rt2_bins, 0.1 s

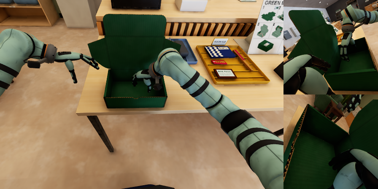R 573 -78 829, 0 0 -100, 64 77 -1, 61, tips 12 3 105, 18 76 105, 3 77 105. L 594 145 914, -22 -36 -90, -49 85 -22, 81, tips 13 11 103, 17 -89 104, 4 -90 105. Base. Head -8 39. Camera 194 -11 1274, 60 -11 -79, -14 -99 3

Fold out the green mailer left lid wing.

0 128 128 119 128 128 128 60 128 128 128 128 128 128 128 128 128 133 135 129 122 135 139 0 128 128 128 128 128 128 128 128 128 128 128 128 128 128
